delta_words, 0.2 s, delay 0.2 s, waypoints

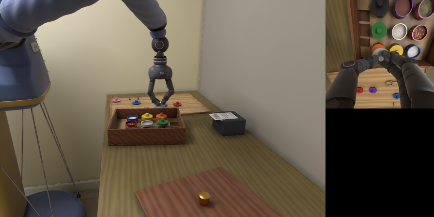R -9 344 1062, 1 100 0, -100 1 -5, 4, tips 0 -14 176, 15 12 177, -15 12 178. Base. Camera 475, 0 34 94, 100 -1 0

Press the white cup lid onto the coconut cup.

R left 49 down 7 near 66 tipaway 0 close 4t500505498i500496498m500496499 B500500500
